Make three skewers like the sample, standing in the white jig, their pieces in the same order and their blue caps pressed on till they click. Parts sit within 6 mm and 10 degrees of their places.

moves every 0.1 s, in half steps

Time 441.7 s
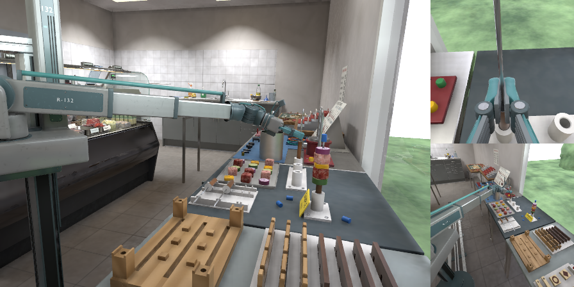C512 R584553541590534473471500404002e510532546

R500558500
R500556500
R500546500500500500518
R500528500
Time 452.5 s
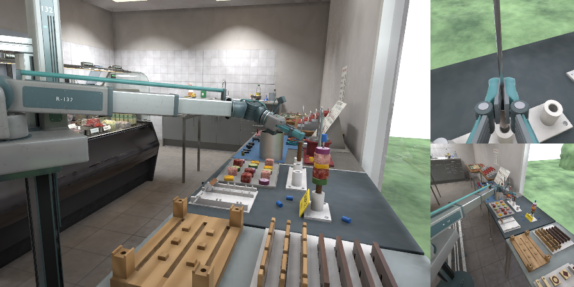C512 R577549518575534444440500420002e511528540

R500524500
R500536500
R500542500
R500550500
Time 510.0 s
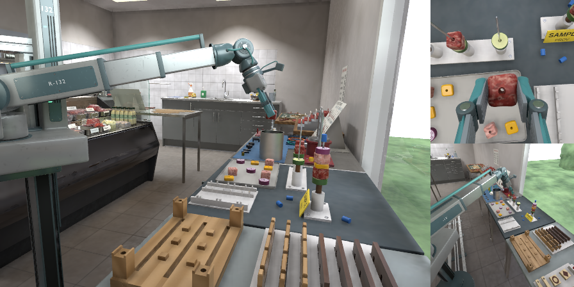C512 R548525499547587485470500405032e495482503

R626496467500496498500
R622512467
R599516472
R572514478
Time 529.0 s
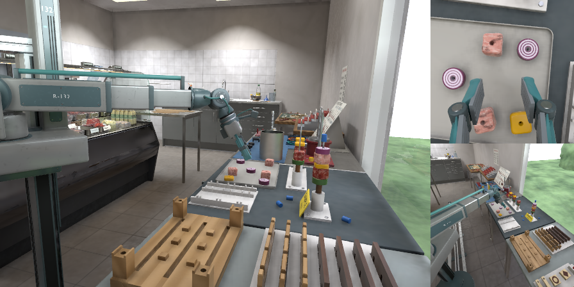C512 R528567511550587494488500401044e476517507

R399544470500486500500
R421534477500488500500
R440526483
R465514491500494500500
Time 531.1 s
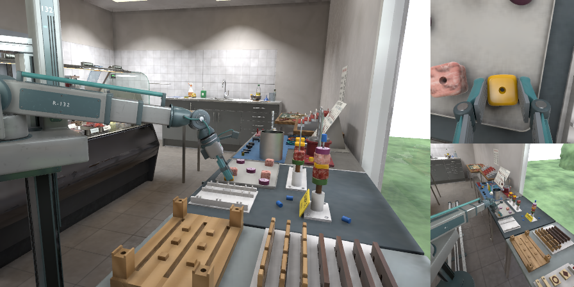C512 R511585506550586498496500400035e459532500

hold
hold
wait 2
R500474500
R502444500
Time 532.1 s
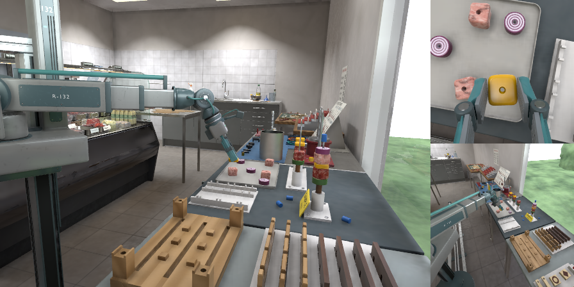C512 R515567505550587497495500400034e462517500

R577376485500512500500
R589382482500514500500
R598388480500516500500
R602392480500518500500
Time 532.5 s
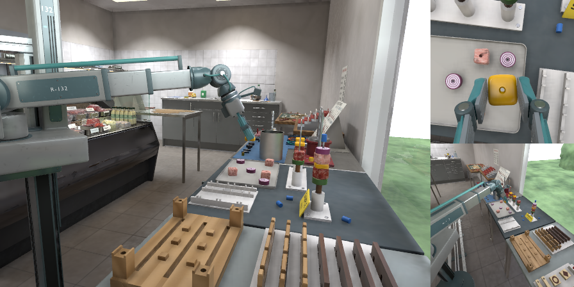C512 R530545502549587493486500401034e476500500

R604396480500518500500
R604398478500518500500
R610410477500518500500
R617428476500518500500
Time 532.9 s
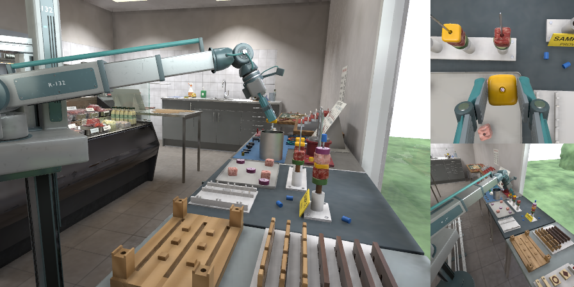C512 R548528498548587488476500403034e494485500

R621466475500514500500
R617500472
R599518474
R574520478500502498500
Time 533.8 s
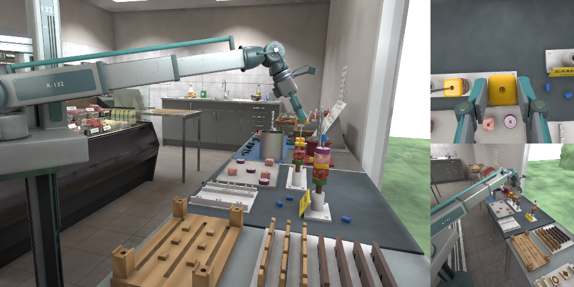C512 R570529493548587486471501404034e519483497

R500512500
R500526500
R500536502
R500544502
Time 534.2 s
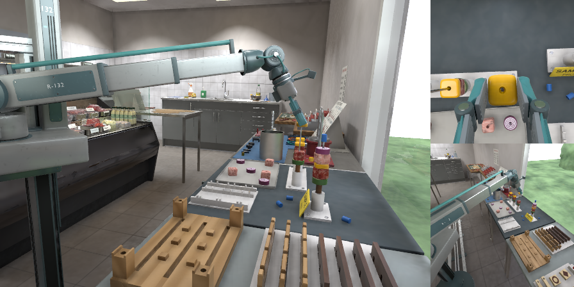C512 R570532493548587486471501404034e519486497

R500556502
R500570500
R500582500
R500586500
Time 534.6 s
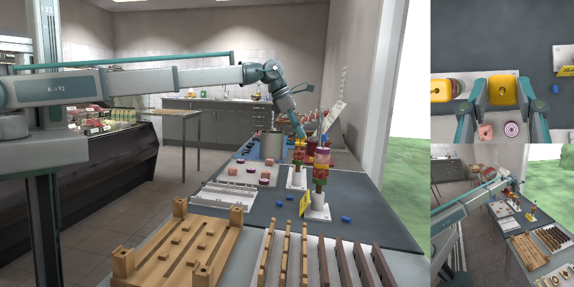C512 R570544493548587486471501404034e519496497

R500572500
R500554500500500500513
R498530500
R498516500
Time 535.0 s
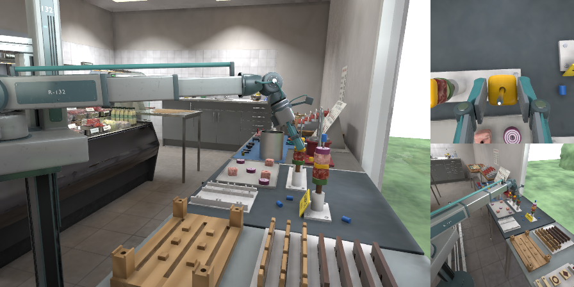C512 R570553493548587486471500404038e518505497

hold
hold
hold
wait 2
R479496507
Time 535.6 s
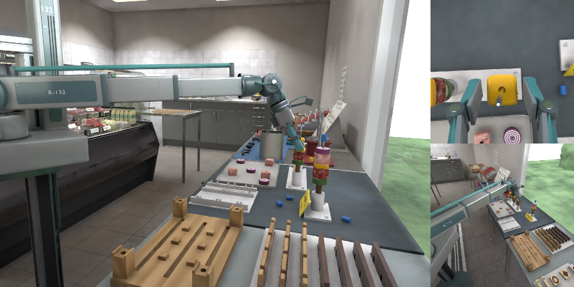C512 R570553493548587486471501404047e518505497

R455494518500500500503
R430496539
R422504564
R441520591500502500500
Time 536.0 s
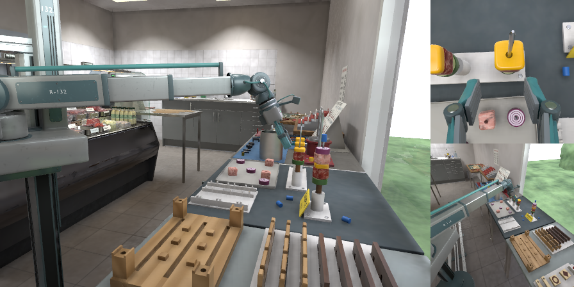C512 R561553498548587486471501404050e509505501

R468532611
R490542624498504500500
R502544630500504500500
R503546632500504500500
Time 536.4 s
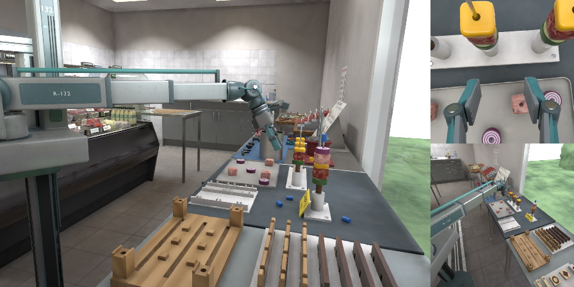C512 R557559520548586485469500405050e506510519

R504546630500504502500
R504546630
R502544630500504500500
R503544624
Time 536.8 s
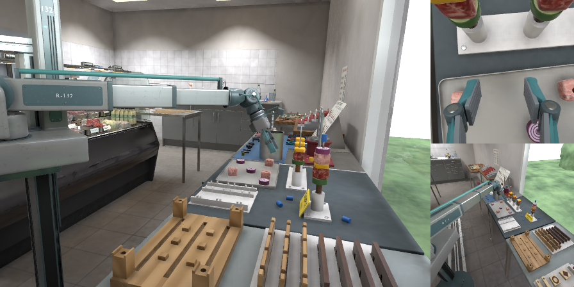C512 R558566539547587483467500406050e508517539

R502542615
R503532591502502500500
R501522567
R501514538
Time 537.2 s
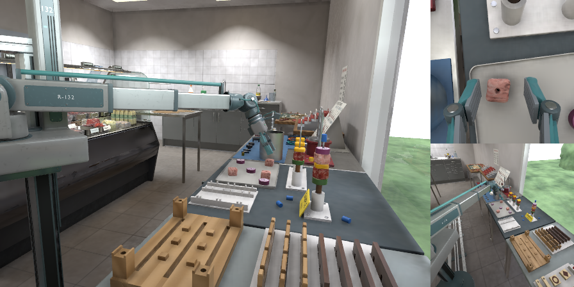C512 R558572557547587483466500406050e509522554

hold
R501502506500500500500
hold
hold
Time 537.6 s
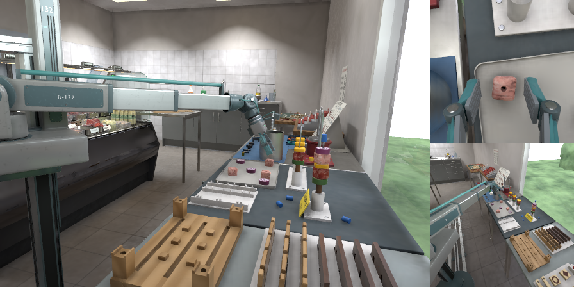C512 R558573558547587483466500406050e510523556

hold
R500516498500506500496
R500530498500512500500
R500544500500516500500
R500548500500516500500
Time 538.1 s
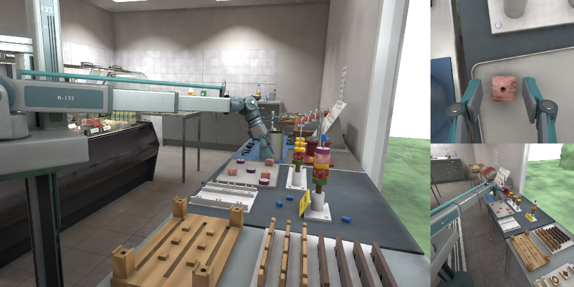C512 R558577558546587481461500408046e510526557

R498544500500516500500
R498538500500514500500
R500524500
R500512500
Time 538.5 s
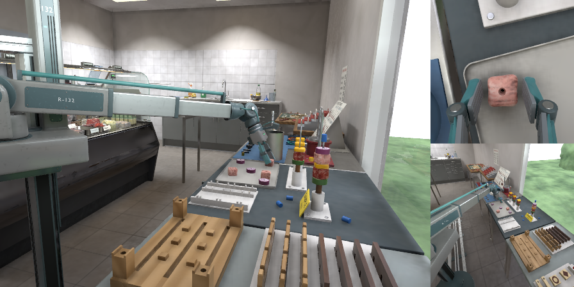C512 R558583558544587477454500411046e511532559

hold
R500502500500500500481
R500500500
hold
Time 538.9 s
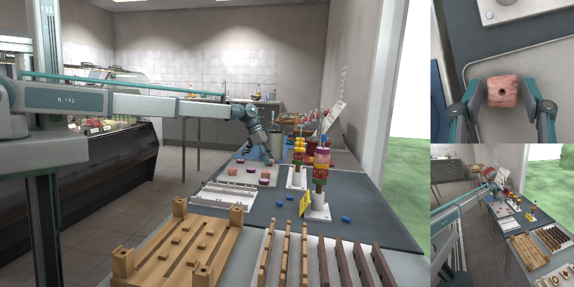C512 R558584558544587477453500412046e511532559

hold
hold
hold
hold
hold
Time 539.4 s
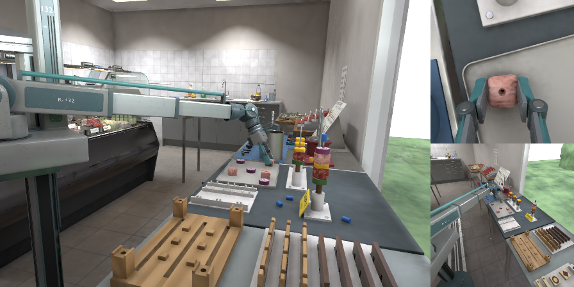C512 R558584558544587477453500412032e511532559

R500476500
R500450500
R502414498
R507390495500498500500
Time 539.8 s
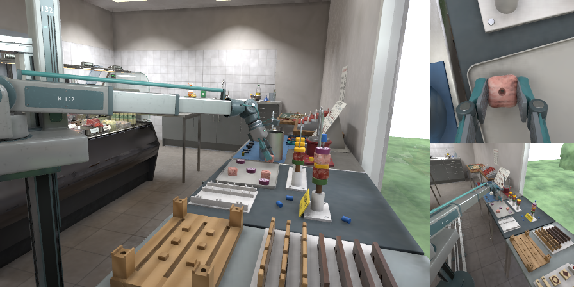C512 R558577558544587477453500412032e511526559

R512374490500496500500
R516366486500494500500
R518362484500494500500
R519362482500494500500
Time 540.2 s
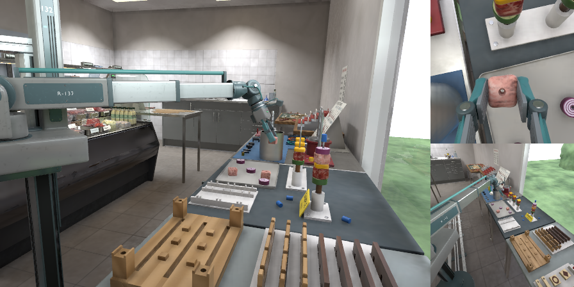C512 R561556556545587478456501410032e513507557

R519364482500494500500
R519364482500494500500
R521364483500492500500
R525372479498492500500
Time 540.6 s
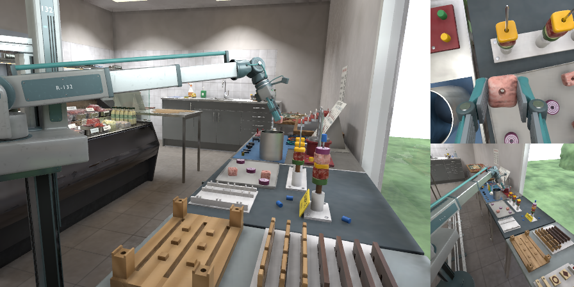C512 R563536553545587480459501409032e516487553

R541412465498486500500
R562462450500482500500
R583508443500482500500
R592532450500486500500
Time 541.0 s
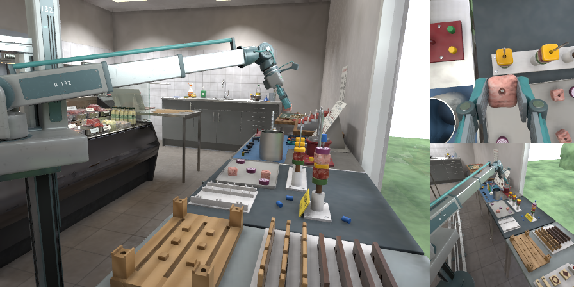C512 R572523546547587484467500406032e523478546

R580532463
R562524476500496498500
R536512485
hold
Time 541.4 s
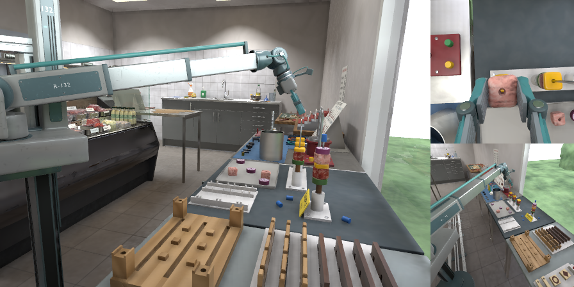C512 R584527541548587485471500404032e534482541

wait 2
R500500500
hold
R500508500
R500522500
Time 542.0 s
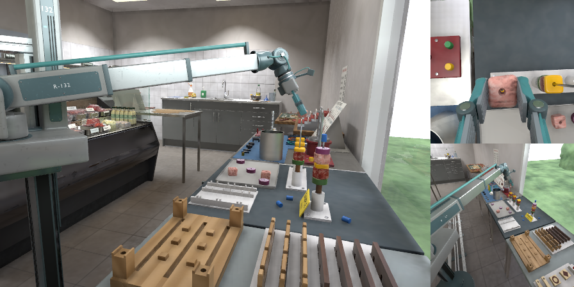C512 R585528541548587486471500404032e534482540

R500536500
R502548502
R502562502
R500580502
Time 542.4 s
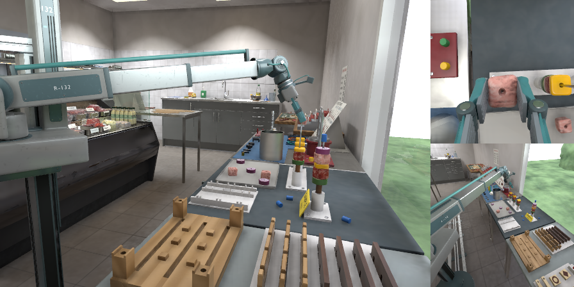C512 R585535541548587485471500404032e534489540

R500586500
R500576500
R500552500500500500513
hold
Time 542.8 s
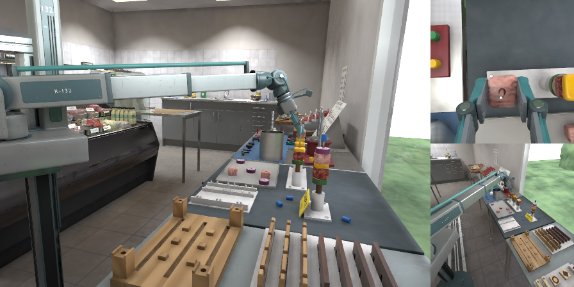C512 R585548541548587485471500404032e534500540

hold
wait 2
R500502500
hold
hold
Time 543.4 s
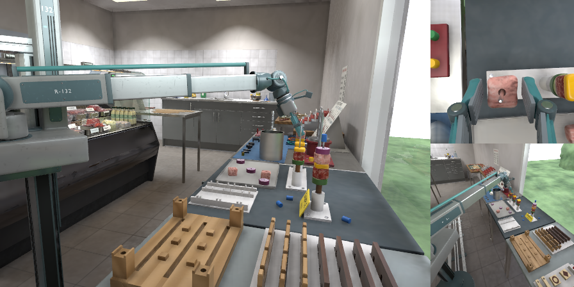C512 R585549541548587485471500404045e534501540

hold
R479496505
R456486512
R438460511500498500500
R434430507
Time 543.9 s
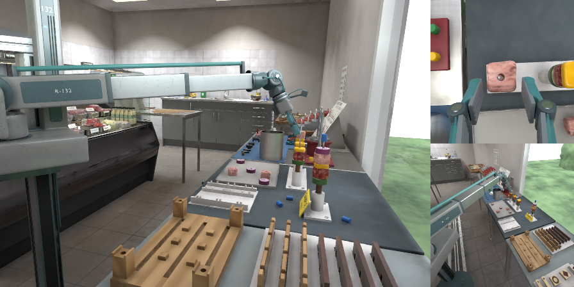C512 R579547542548587486471500404045e529500541

R445402492
R455388477500496500500
R450402453500494500500
R439432433500490502500
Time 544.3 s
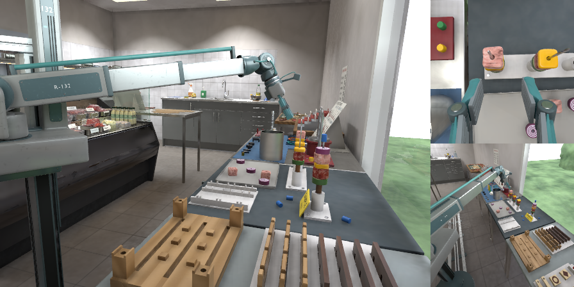C512 R571530540549586487473500404045e520485538

R427480417500488502500
R423524414500488500500
R427560419500488500500
R432584426500490500500
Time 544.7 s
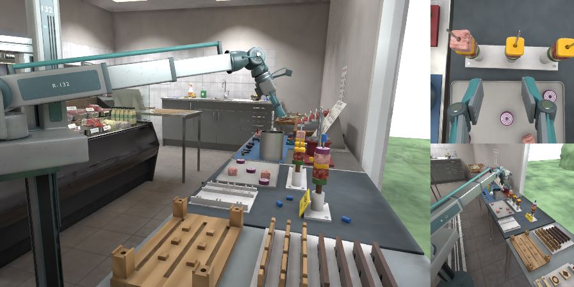C512 R560529528549587489479500402045e507486524

R442600437500490500500
R453614447
R463622460500494500500
R474628472
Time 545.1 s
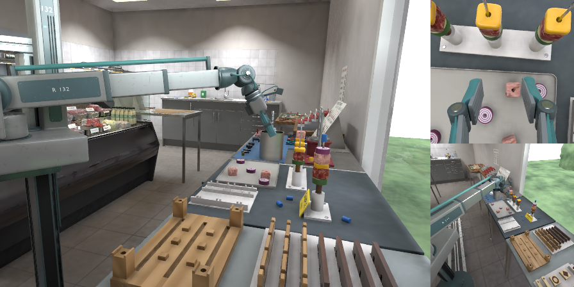C512 R550548517549587492484500401045e498501514

R479626479
R484616484
R488592488
R491566491
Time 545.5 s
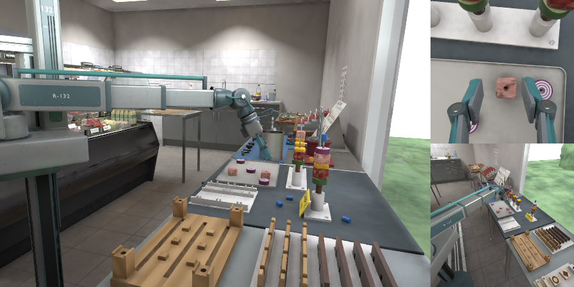C512 R547568514550587493485500401045e495518511

R495540495
hold
hold
hold
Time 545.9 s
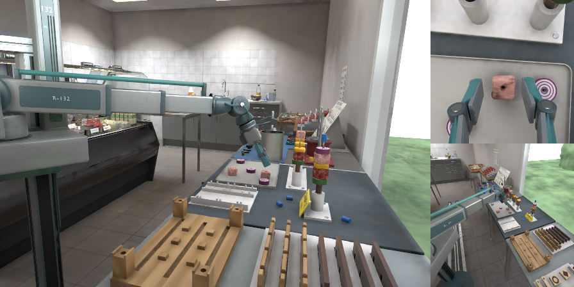C512 R546573513550587493485500401045e494523510

hold
R500514500500502500500
R500530500500506500500
R500544500500510500500
R502548500500512500500
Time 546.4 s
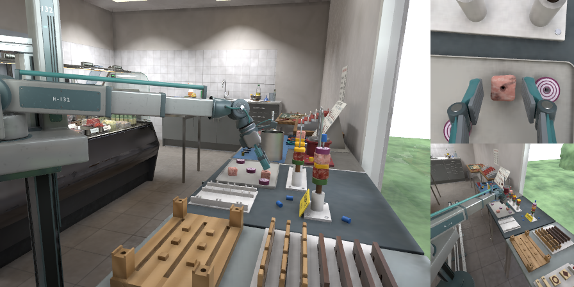C512 R546576513549587492483500401045e494526511

R502544500500510500500
R500538500500508500500
R500524500500506500500
hold
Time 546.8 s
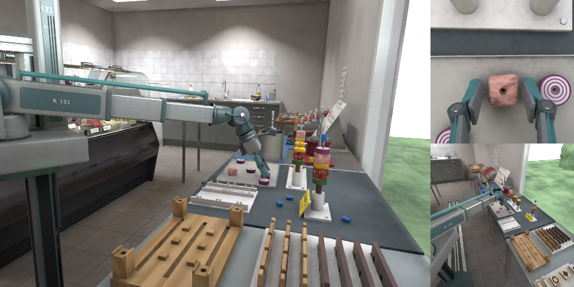C512 R546583513549587489477500403045e495532512

hold
R500500498500500500483
hold
hold
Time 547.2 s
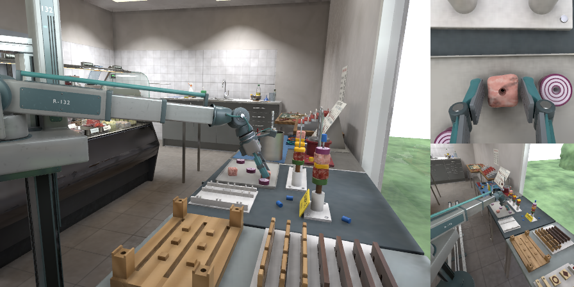C512 R546584513549587488477500403038e495532512

R500500500
hold
hold
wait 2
R500476500
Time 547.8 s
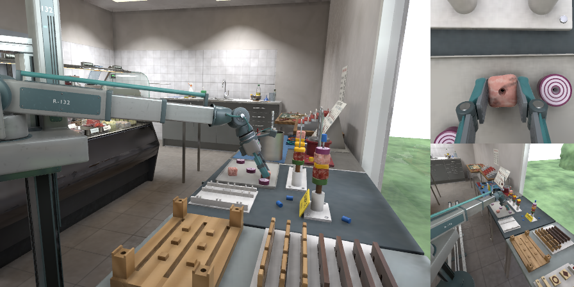C512 R546584513549587488477500403032e495532512

R500450500
R504414501
R510388503
R515372506500502500500
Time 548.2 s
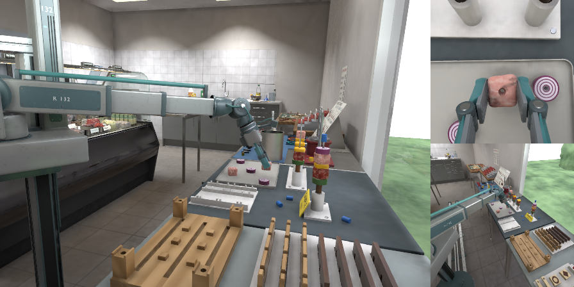C512 R547572513549587489477500403032e495522512

R521364509
R523362509500502500500
R525362510500502500500
R525364508
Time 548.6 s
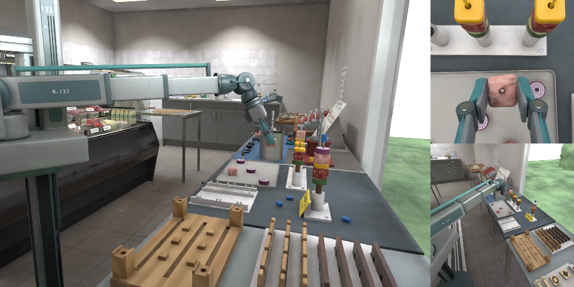C512 R550550514548587488476500403032e499502514

R525364510500502500500
R525364510500502500500
R531372510500504500500
R552414517500504500500
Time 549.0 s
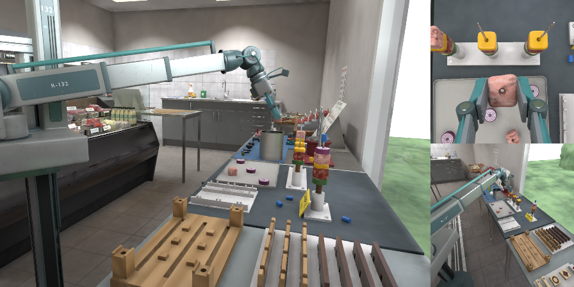C512 R554530516548587488475500403032e504482516

R578464523500506500500
R598508518
R604530505500504500500
R588532492
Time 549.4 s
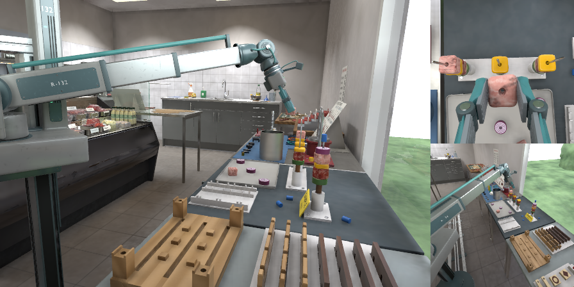C512 R569524519547587486472500404032e518479519

R566524487
R538514491
hold
hold
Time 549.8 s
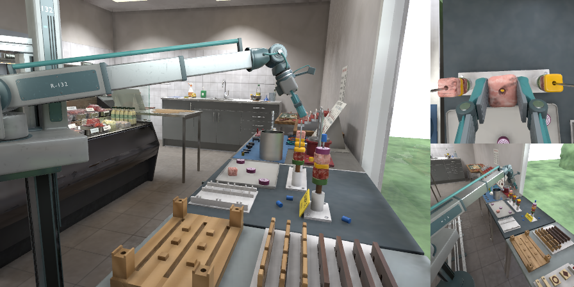C512 R577527517547587486471500404032e527482518

hold
R500514500
R500530500
R500546500
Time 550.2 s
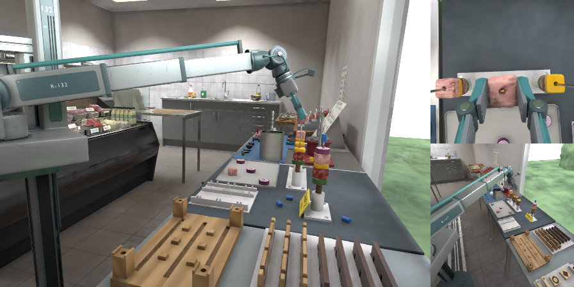C512 R577530517548587486471500404032e527484518

R500556500
R500572502
R500584502
R500580502
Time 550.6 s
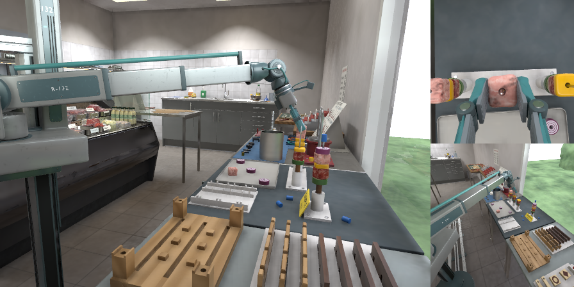C512 R577542517548587486471500404032e526494518

R500566500500500500513
R498540500
hold
hold
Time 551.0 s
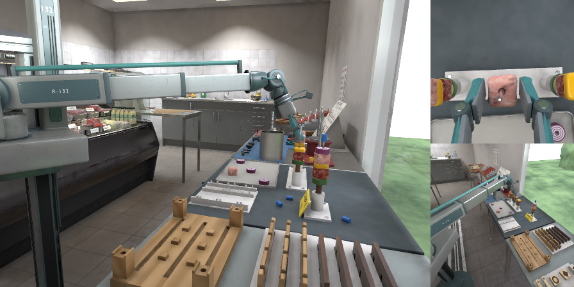C512 R577549517548587486471500404044e526501518

R500500500
hold
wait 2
R479498505
R456494514
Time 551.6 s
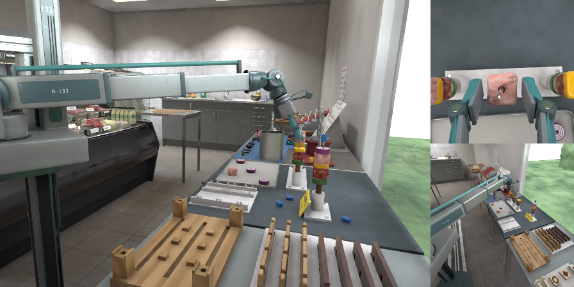C512 R576549518548587486471500404045e526501518

R422492521
R400492524500496500500
R384498522500492500500
R374504518500486500500
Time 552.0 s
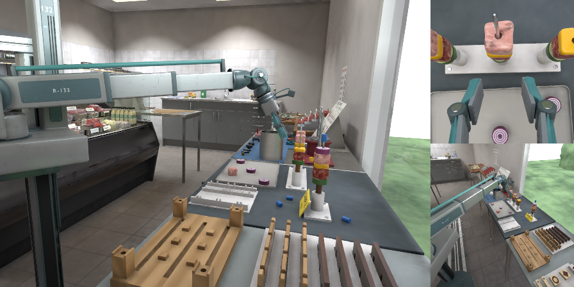C512 R560548521548587487474500403045e511500521

R370512516500482500500
R371520510500480500500
R374532506500478500500
R378546503500476500500
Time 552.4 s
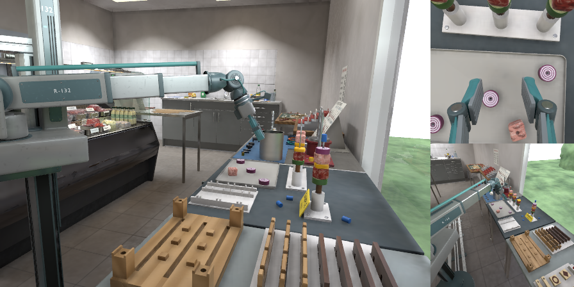C512 R538551523550587493485500401045e489503519

R385562500500472500500
R396574493500472500500
R411584489500472500500
R427584488500474500500
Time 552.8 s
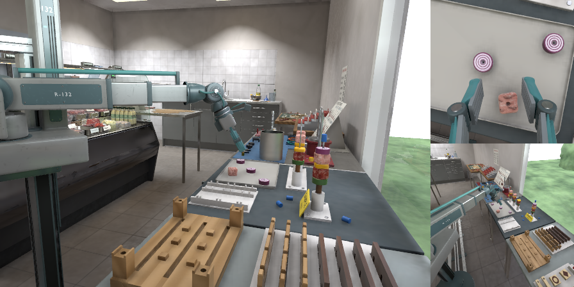C512 R521564522550586501501500400045e471513514

R447572488500480502500
R465556491500486502500
R480532495
R490518497500496500500
